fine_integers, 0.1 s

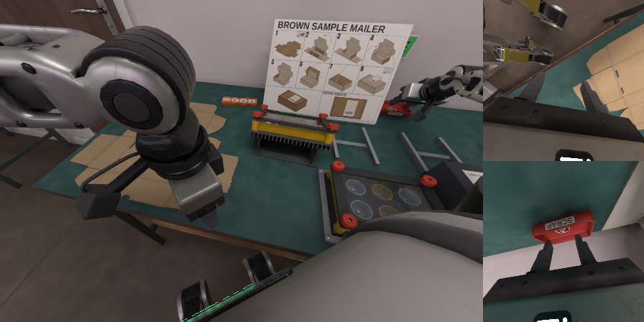R 397 -806 45, 55 -45 -71, 63 77 0, 43. L 254 -14 108, 0 -1 -100, 98 17 0, 70. Base. Head -23 50. Camera 111 -30 373, 59 -25 -77, -39 -92 0
39695,-80629,4507,7993,22433,-3340,4337,25401,-1400,10780,20172,24012,-30,6969,0,0,0,-3959,8713

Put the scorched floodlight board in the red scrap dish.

37960,-79153,7136,8105,22773,-3238,5337,25392,-1398,10786,20169,24008,-29,6969,-2,-1,-4,-3953,8712
